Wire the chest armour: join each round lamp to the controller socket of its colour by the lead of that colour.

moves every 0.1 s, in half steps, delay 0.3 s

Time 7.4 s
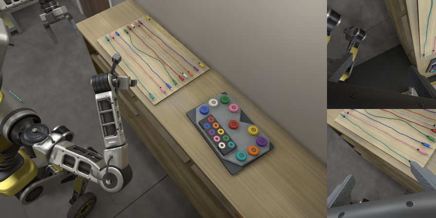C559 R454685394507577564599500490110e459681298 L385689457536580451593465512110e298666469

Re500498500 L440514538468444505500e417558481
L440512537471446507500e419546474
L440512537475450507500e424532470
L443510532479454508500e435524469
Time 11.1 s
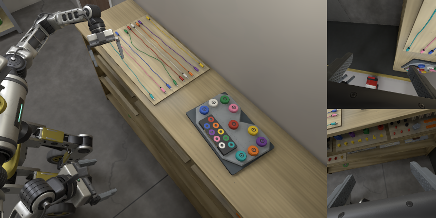C559 R445685292553577537557500418110e375680226 L442695421525564428595500533110e365687481

B500500417
B500500419
B500500422
B500500425
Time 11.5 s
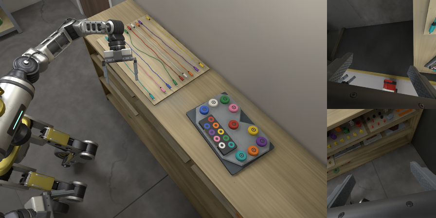C559 R427685268560577522535500406110e342680221 L456695393505564424600500507110e397687470

B500500429
B500500433
B500500437
B500500441
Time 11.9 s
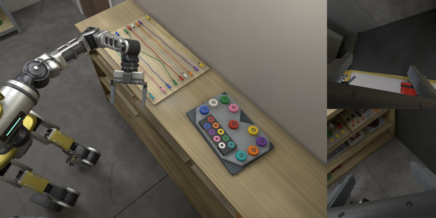C559 R405685250564577508513500401110e312680224 L462695365488564425599500484110e422687454

B500500446
L501500502 B500500451
R502500499 B500500457
B500500463
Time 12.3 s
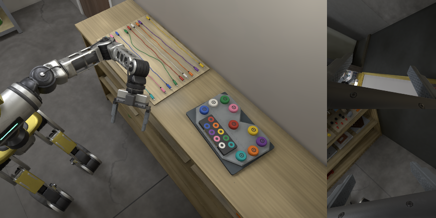C559 R386685240564577497495500400110e290680230 L462695343474565428594500467110e438687437

R502500501 B500500470
L501500502500498500500 B500500476
B500500482
B500500488
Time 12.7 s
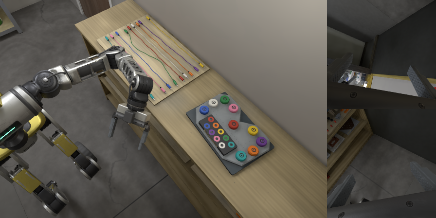C559 R373685235563577489484500401110e277681236 L460695329466565431590500456110e448687426

hold
L501500502 B502500503
B506500512
L500500500 B512500521
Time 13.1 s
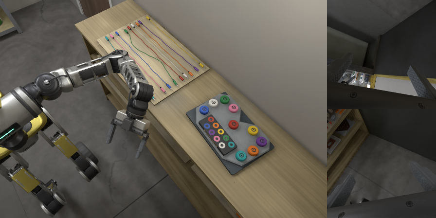C559 R369685234563577487480500402110e272681239 L459695324464565432589500454110e450687422

R504500499 B517500530
B521501538
L501500502 B525501545
R501500502 B530502552
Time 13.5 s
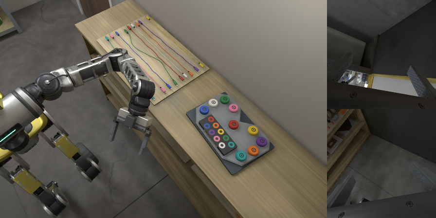C559 R379685233564577490485500401110e282681232 L464695329468565430591500459110e449687425

B533502560
R502502501 L502502501 B536502566
B539502571
B542503575
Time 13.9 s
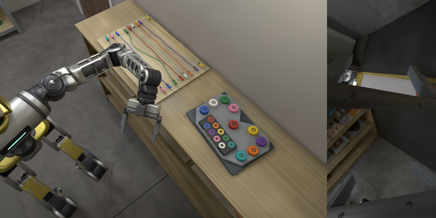C559 R407685233564577500501500400110e312681217 L476695341479565426596500473110e446687434

R502500499500498500500 B544503578
B545503581
B545504582
B546504583
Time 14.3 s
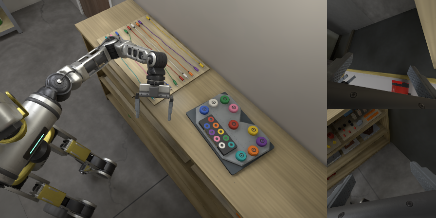C559 R446685240562577515523500403110e357681204 L489695361496564424600500495110e440687445

B546504582
B545503581
B543503578
B541503575
